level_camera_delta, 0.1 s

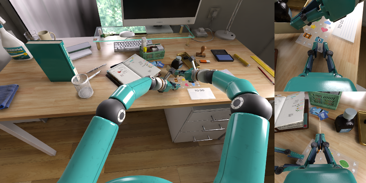R 255 554 634, -52 49 70, 80 -1 60, 0. L 232 585 544, 75 53 40, 47 0 -88, 17. Camera 603, 0 76 65, 100 0 0

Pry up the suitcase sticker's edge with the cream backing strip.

R500501497499500500500 L501514499499500502499
